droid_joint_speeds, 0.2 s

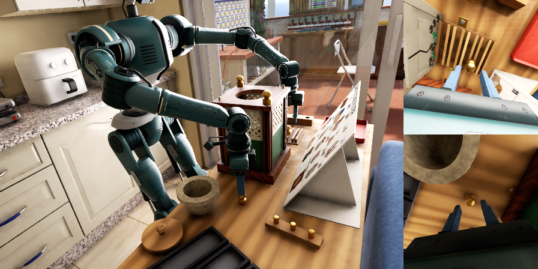R joints 78 32 -105 67 -91 66 11, 549 -230 60, 0 0 -100, -43 90 0, 45. L joints 82 29 -107 64 -87 68 -50, 565 218 86, 0 -1 -100, 100 9 0, 44. Torso joints 440. Base. Camera 826 -792 536, -52 74 -43, 85 52 -12

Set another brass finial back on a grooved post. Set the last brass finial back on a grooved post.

[-0.13, -0.08, -0.01, -0.16, -0.02, -0.10, -0.06, 0.64, -0.12, -0.08, -0.01, -0.15, -0.02, -0.09, -0.05, 0.64, 0.000, 0.000, 0.000, 0.00]
